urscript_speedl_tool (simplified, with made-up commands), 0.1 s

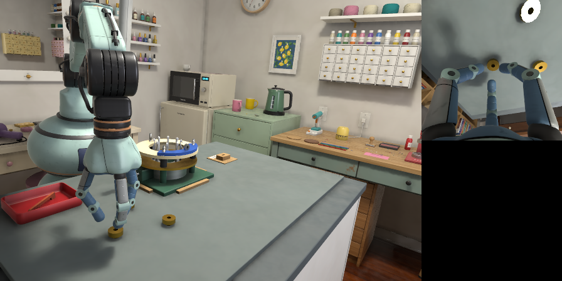R -157 275 480, 1 100 -1, 100 -1 6, 34, tips 0 -25 147, 22 12 147, -21 12 146. Base. Camera 334, 2 25 97, 100 -7 0

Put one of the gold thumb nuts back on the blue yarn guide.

speedl(in_tool([0.016, 0.013, 0.041, 0.00, 0.00, 0.00]), a=5)
rq_move(193)
set_thumb([0.000, 0.000, 0.000])
set_index([0.000, 0.000, 0.000])
set_middle([0.000, 0.000, 0.000])
set_base([0.000, 0.000, 0.00])
